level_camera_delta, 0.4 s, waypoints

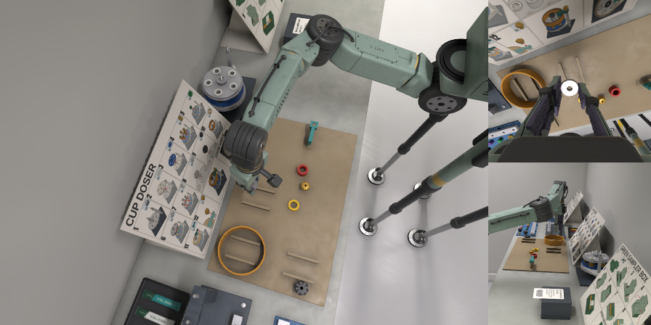R -36 804 276, -1 100 0, 59 1 81, 29. Base. Camera 961, -6 92 38, 100 7 0

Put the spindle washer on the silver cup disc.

R464478637501499499490 B500500500
